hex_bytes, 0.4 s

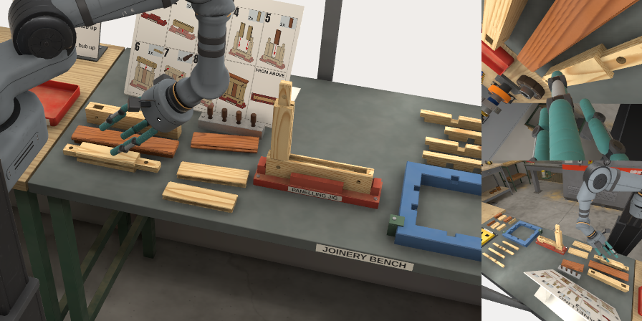R -252 1034 1308, -72 67 20, 65 74 -17, 54. Base. Camera 1914, 2 64 77, 100 -3 0

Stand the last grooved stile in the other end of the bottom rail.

80282B9127F37D580094D800800800
